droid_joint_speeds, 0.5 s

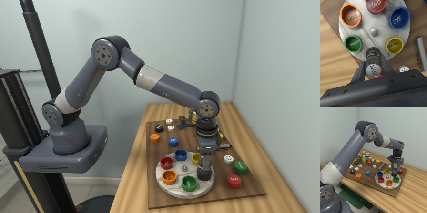R joints 12 56 57 0 67 -12, 634 -123 97, 1 0 -100, 0 100 0, 43. Torso joints 571. Base. Camera 550 -625 556, -11 90 -43, 99 9 -6

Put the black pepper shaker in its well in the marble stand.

[0.00, 0.01, 0.00, 0.00, -0.01, 0.00, 0.66, 0.000, 0.000, 0.000, 0.000]
